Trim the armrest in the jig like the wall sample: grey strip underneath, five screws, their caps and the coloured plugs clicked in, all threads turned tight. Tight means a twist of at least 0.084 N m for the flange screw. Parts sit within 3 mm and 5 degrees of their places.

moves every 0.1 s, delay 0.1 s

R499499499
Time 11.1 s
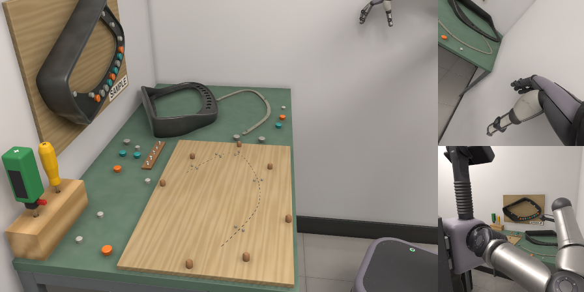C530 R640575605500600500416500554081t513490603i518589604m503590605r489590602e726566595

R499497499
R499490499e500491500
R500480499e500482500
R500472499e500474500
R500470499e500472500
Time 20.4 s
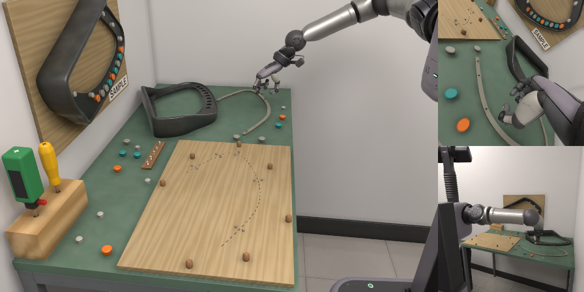C530 R539626563502600494400502495010t514523590i515556591m505536563r492534556e628549562

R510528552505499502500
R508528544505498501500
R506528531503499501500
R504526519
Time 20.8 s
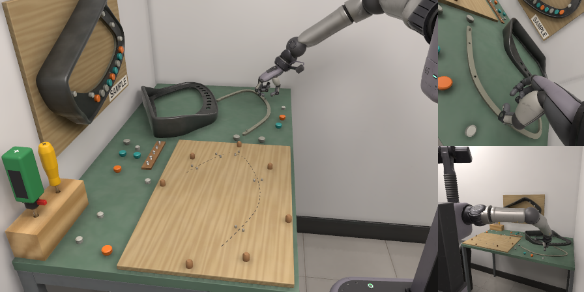C530 R542635581501600499400501493010t514523590i515556591m505536563r492534556e621548561

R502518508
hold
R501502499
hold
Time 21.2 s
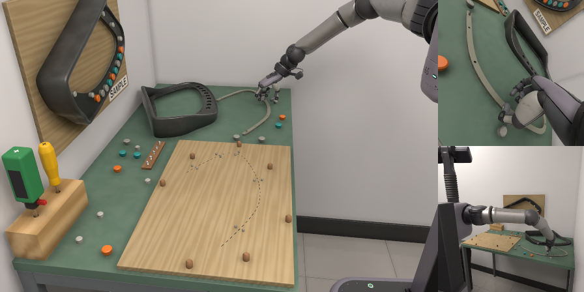C530 R543641584500600500400500493010t514523590i515556591m505536563r492534556e616551560

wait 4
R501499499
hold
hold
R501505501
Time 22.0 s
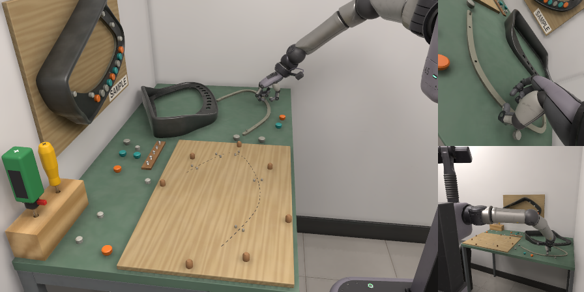C530 R543641584500600500400500493010t514523590i515556591m505536563r492534556e616551560

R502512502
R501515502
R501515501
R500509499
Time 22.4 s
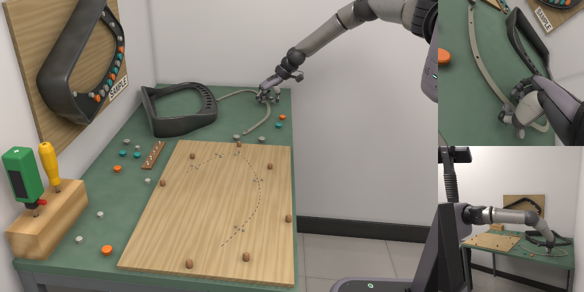C530 R544645585500600500400500493010t514523590i515556591m505536563r492534556e615553560

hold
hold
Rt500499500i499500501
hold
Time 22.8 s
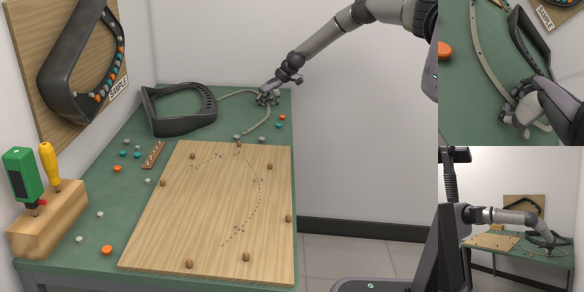C530 R544647585500600500400500494011t514523590i514556591m505536563r492534556e613554559

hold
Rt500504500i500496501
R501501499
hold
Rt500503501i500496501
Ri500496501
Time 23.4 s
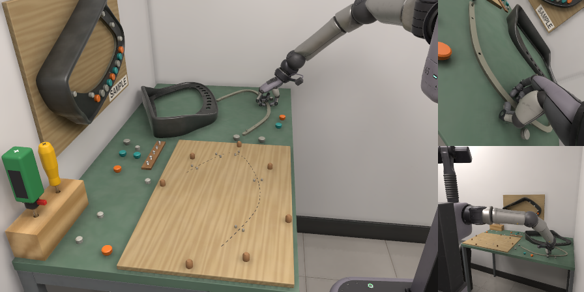C530 R543647585500600500400500494006t514526590i515552591m505536563r492534556e613554559

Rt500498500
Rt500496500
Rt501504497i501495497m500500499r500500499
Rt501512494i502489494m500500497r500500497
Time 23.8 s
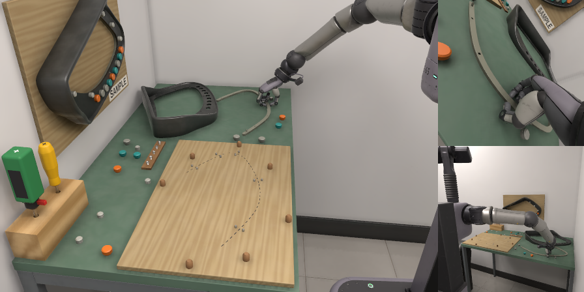C530 R543647585500600500400500494005t514525590i515549591m505536563r492534556e613554559

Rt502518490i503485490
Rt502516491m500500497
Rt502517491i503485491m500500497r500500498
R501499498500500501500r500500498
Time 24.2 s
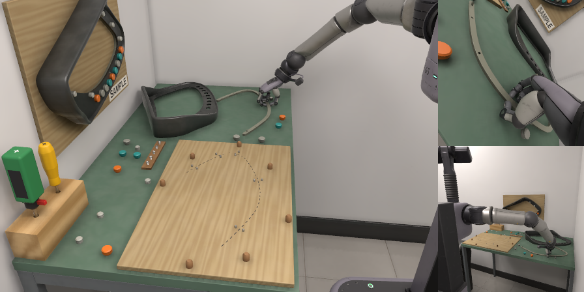C530 R544647585500600500400500494002t515528590i516549590m505536559r492534553e613555559

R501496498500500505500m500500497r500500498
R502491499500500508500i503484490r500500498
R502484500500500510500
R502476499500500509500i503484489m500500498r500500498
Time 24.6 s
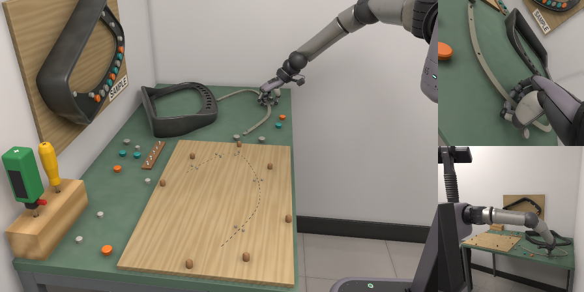C530 R544646585494600500400494494002t514528590i516549592m505536556r492534550e616555560

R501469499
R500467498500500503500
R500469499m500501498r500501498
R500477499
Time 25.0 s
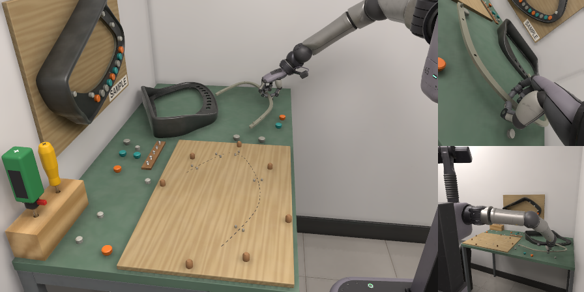C530 R544636585488599500401488494002t513529590i516549592m505536554r492534549e624552561

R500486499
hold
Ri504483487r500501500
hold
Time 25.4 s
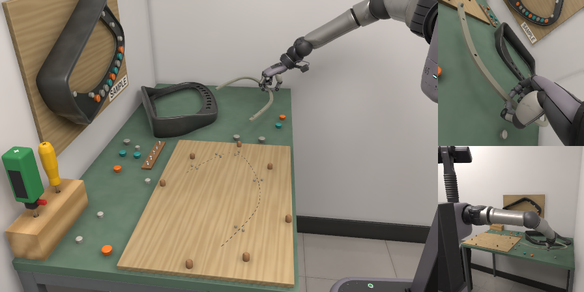C530 R544632586487599500401487494002t513529590i516549592m505537553r492535547e628551562

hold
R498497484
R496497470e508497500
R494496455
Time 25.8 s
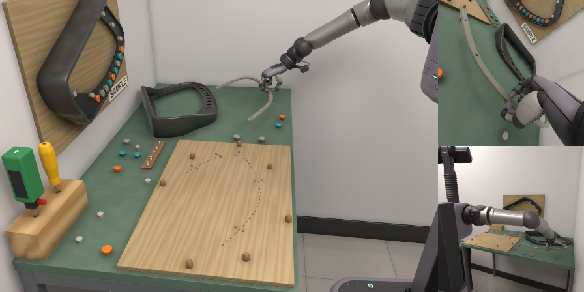C530 R543632583488599499401488494002t513528590i515549592m505537553r492536547e628552562

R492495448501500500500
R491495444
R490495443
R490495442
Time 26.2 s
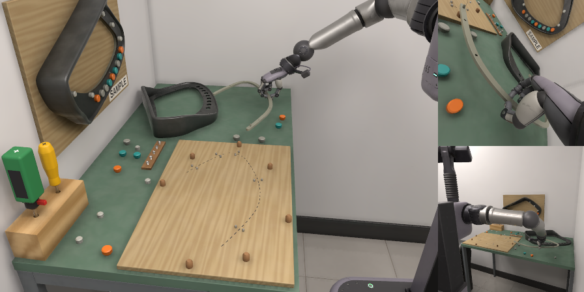C530 R541631567488599500401488494002t513528590i515549592m505537553r492536547e631551562

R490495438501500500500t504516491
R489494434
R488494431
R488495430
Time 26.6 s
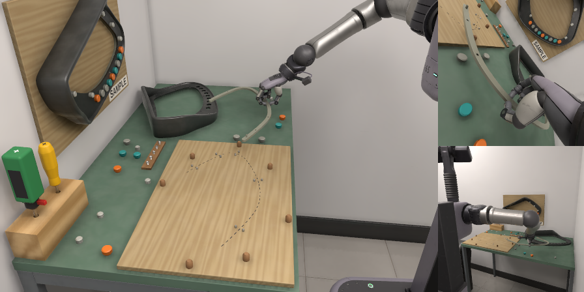C530 R538630546489599501401489493002t514528590i515549592m505537553r492536547e629550562

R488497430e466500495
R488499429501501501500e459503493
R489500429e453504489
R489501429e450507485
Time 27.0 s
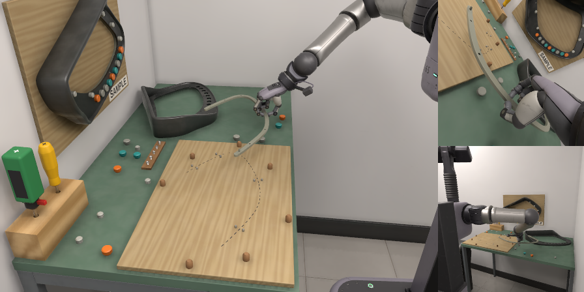C530 R534629522489599502401489493002t514528590i515549592m505537553r492536547e618550560

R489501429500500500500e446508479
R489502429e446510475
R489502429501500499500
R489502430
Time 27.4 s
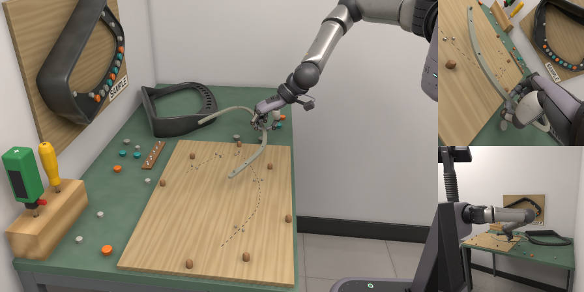C530 R530630499489599503401489494002t514528590i515549592m505537553r492536547e600552554

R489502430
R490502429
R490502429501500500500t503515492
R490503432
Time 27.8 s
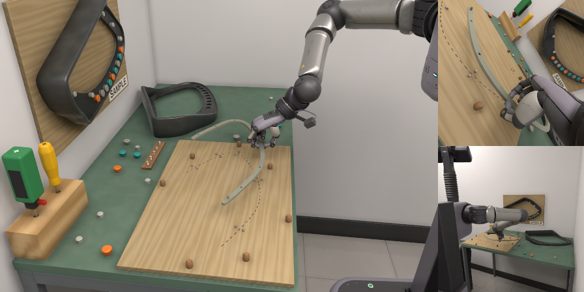C530 R527631475490599504401490494002t514528590i515549592m505537553r492536547e582556541

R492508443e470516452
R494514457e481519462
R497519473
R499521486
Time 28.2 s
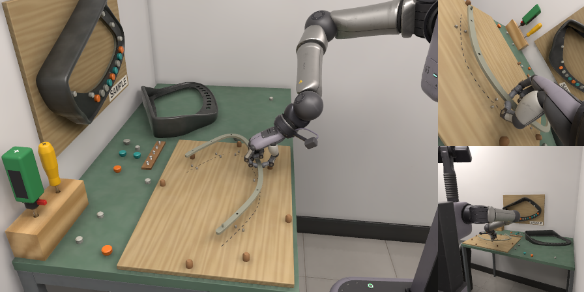C530 R524635457490599505401491494002t514528590i515548592m505537553r492536547e571561525

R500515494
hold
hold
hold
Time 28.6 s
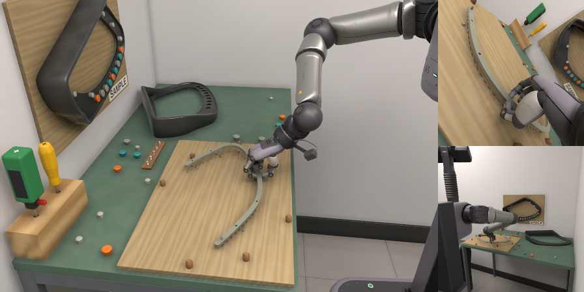C530 R524640455490599504401490494002t514528590i515548592m505537553r492536547e570565521

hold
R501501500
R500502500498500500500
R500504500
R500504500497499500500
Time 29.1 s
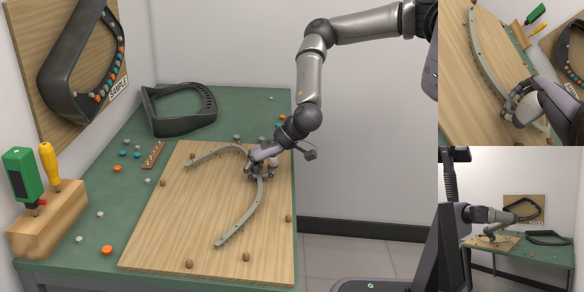C530 R524640455490599503401490494002t514528590i515548592m505537553r492536547e570565521

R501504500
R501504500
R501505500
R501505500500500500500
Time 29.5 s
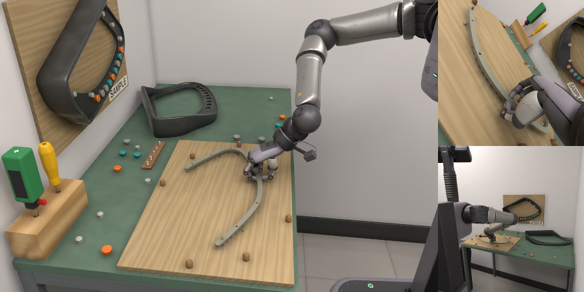C530 R524642455490600501401490493002t514528590i515548592m505537553r492536547e571566521

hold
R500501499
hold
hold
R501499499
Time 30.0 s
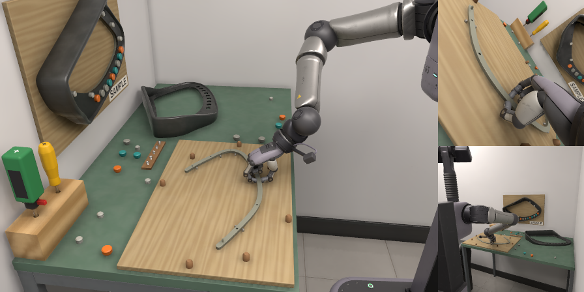C530 R524643455491600501401491493002t514528590i515548592m505537553r492536547e571566521

hold
Rt501508497i502491494
Rt499500500i500499500
Rt500498500i500501500
Rt500497500i500503500
Rt500496500i499504500
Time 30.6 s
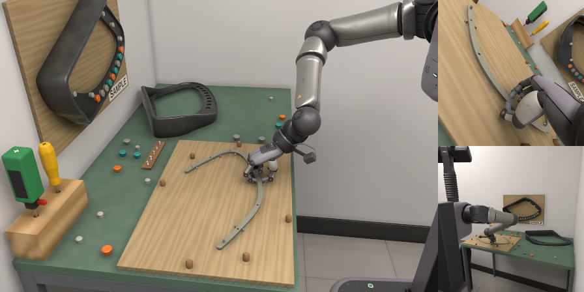C530 R524643455490600501401491493004t514527590i515549592m505537553r492536547e571566521

Rt500495500i499507499m500499502r500499502
Rt500498500i499505500m500500505r500499504
Rm500499506r500498505
R500496499i500501500m500499506r500499505
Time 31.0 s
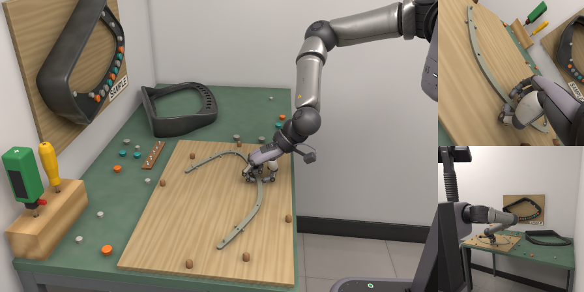C530 R524643455490600501401490493011t514522590i514555592m505537555r492535549e571566521

R500488499m500500505r500499504
R500481499r500500503
R501478500r500500502
R501481500m500500501
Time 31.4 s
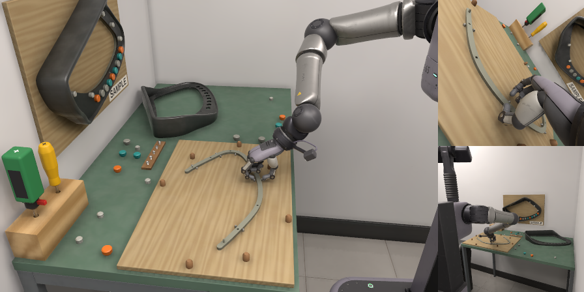C530 R524640455490600501401490493011t514523590i514556592m505536561r492534554e571565522

hold
hold
hold
hold
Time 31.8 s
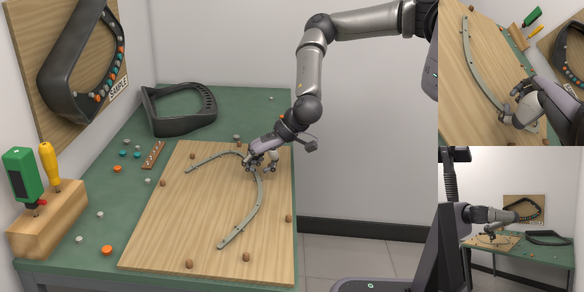C530 R524636455490600501401490493011t514523590i514556592m505536562r492534555e570562523

hold
Rt501498504i500503505m500500504
Rt500489511i499513512m499503518
Rt501476514i502525513m499521536
Rt500472510i504528508m500541538
R501499499t499477503i504517502m501550525
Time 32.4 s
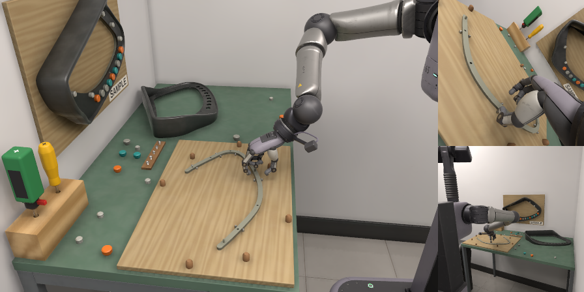C530 R524635455490600501401490493028t515514600i514569603m504539580r492534555e570562523

Rt498488499i504509499m501534510
Rt498494498i503504499m501519500
Rt499497499m500507499
hold
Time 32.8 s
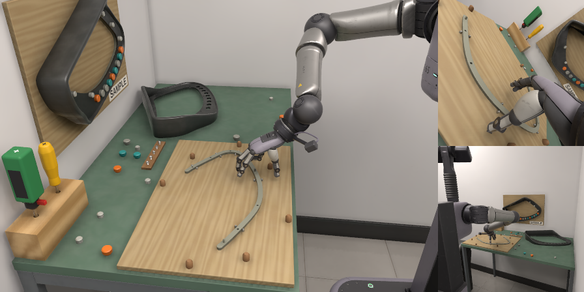C530 R524635455490600501401490493081t513491604i519588605m505586606r492534555e570562523

Rm500502500
hold
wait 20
R500491499t500513501i500488501m500491500
R500481499t500517501i500485501m500488500
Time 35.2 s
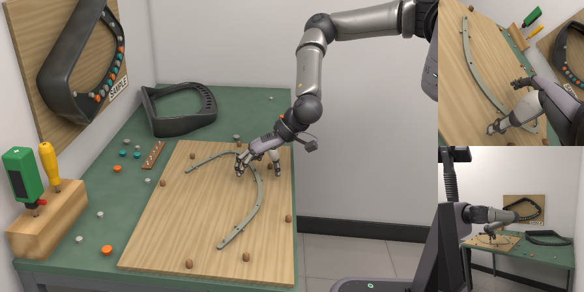C530 R524635455490600501401490493081t513490603i520589604m505590605r492534555e570562523

R500470499t500516501i500486501m500488500
R501464499t500513500i500488500m500488500
R501466500t500514500i500488500m500488500e501483507
R501473500t500513500i500489500m500488500e502488507
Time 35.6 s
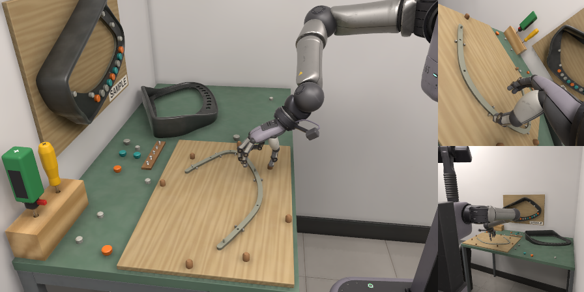C530 R524626455490600501401490493052t513508604i520571606m505575605r492534555e570557524

R501483499t500505500i500493500m500488500
Rt500503500i500495500m500493500
Rt500502500i500496500m500495500
Rt500502500i500498500m500499500
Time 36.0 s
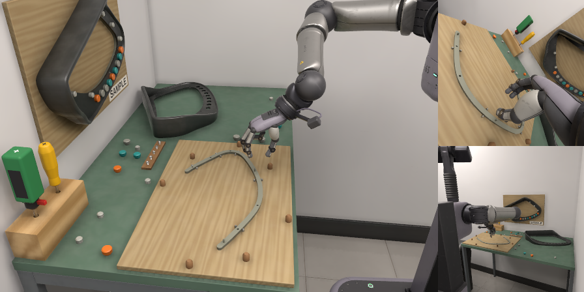C530 R524620455490600501401490493032t513517604i520562605m505562605r492534555e571554526

Rt501513497i499492498m500494498r500500499
Rt500503499i500497499m500498499r500500501
R501500499500500499500t500499500i500501500m500499500
R503501498500499498500i500503501r500500501
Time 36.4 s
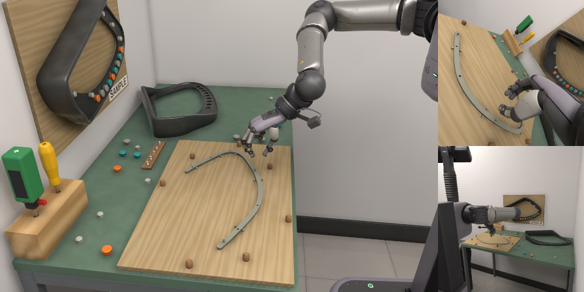C530 R524620455490600501401490493020t513524603i520556604m505558604r492534555e571554526

R506503496500497496500
R511506494500494493500
R517509491500491490500
R524512488500488486500e498494498
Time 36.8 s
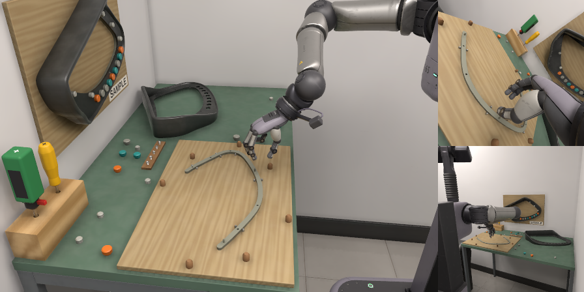C530 R526622454496600501401496489027t513520604i520559605m505559605r492534556e570554526

R530513485500486484500e496490495
R535512484498484481500e496490494
R539511482496482480500e496488494
R542508480494481478500e496487494
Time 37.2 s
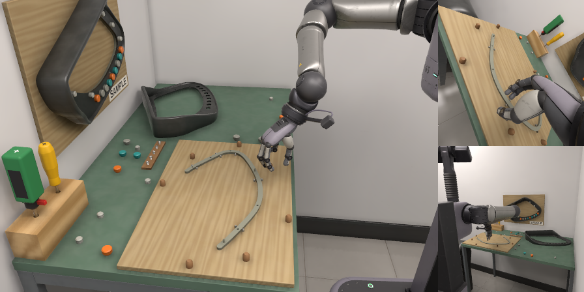C530 R537626449515599501405514473027t513520604i520559605m505559605r492534556e569552524

R545505478492480478500e496487494
R545500477489481478500e496487494
R544495475485483479500
R540489475482485480500
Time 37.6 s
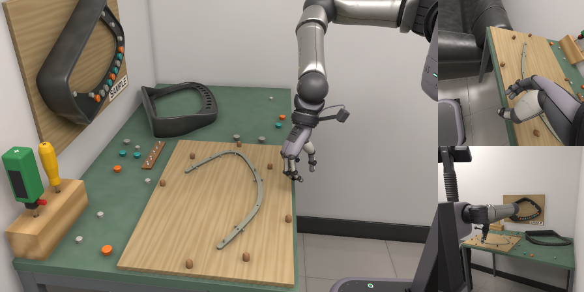C530 R552628442539592498420533450027t513520604i519559605m505559605r492534556e568548522

R534485474480489483500
R525481474479493486500
R516480474478498490500
R504479475479503494500
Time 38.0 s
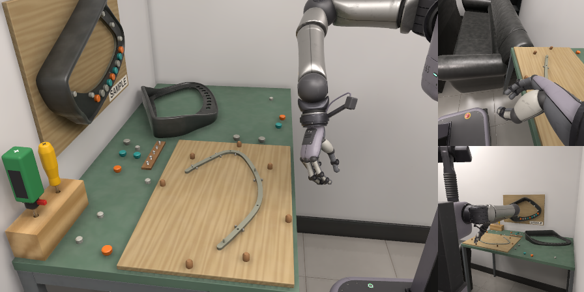C530 R564622433557580484434534433027t513520604i519559605m505559605r492534556e569550523

R493481478480508499500e490450477
R482483481484513503500e486426461
R468488488489518508500e489429460
R458495495494522512500e497459473
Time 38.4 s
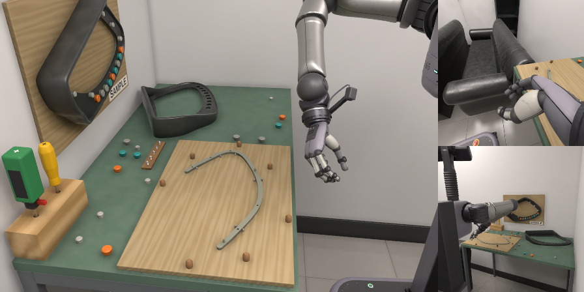C530 R563616425557573462430520432027t513520604i519559605m505559605r492534556e567541519

R457496501498522514500e500474481
R456500508504522516500e500478481
R457505514509521516500e500480480
R459507519514520516500e500481478
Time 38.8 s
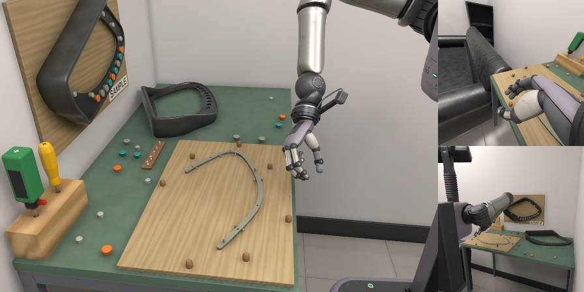C530 R547615425533580449413506452027t513520604i519559605m505559605r492534556e566529511

R463509525517519515500e500483477
R467509530520518514500e501483478
R471508534521517512500e502484479
R476506536522516510500e503485480
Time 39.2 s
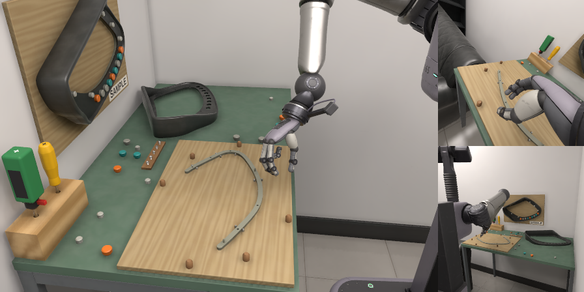C530 R533619434508592461404497472027t513520604i519559605m505559605r492534556e566523504

R481504536522514508500e503487482
R485502534521512507500e503489484
R489501531518510505500e502491486
R492500527515509504500e502492488
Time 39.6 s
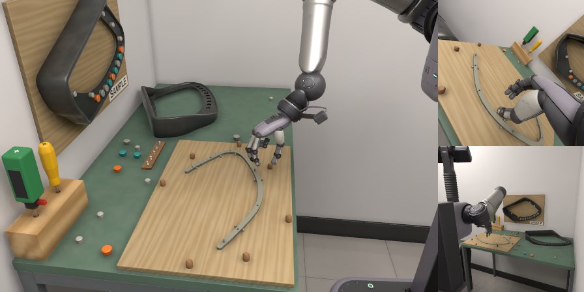C530 R526620447495599485401492486027t513520604i519559605m505559605r492534556e567519498

R495499521512507503500e502494490
R497499515509505502500e502495493
R499499508506502501500e501498495
R500499503503501500500
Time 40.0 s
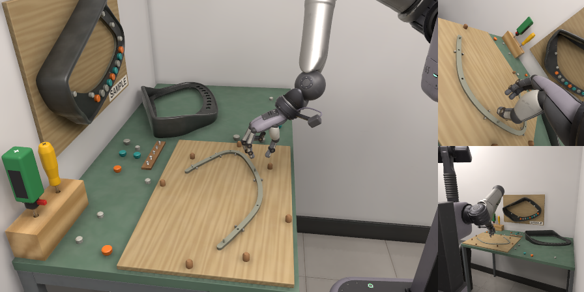C530 R524620454491600499401491493027t513520604i519559605m505559605r492534556e568516495

hold
hold
hold
R502499513500501500500
R504498529500502500500
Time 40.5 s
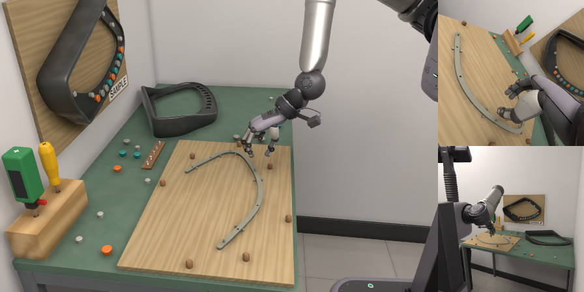C530 R524620455491600500401491493027t513520604i519559605m505559605r492534556e568516494

R507498548500503499500
R509497559500504499500
R510497565500505499500
R511497565500505499500e520495551
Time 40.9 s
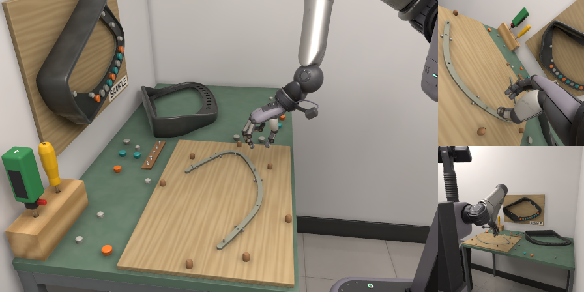C530 R525620468491600501400491496027t513520604i519559605m505559605r492534556e570514504

R510498556500505499500e519497544
R508498544
R505499526500502499500
hold
